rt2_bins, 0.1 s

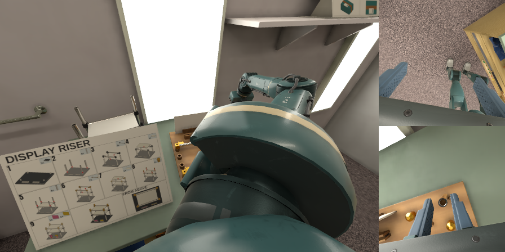R 151 -846 122, 19 -28 -94, -83 -56 0, 30. L 415 339 300, 0 0 -100, 0 -100 0, 110. Base. Head -64 38. Camera 67 -78 572, 34 -71 -62, -90 -44 0

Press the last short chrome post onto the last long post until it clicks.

0 128 128 128 128 128 128 186 128 128 128 128 128 128 0 128 128 128 128 128
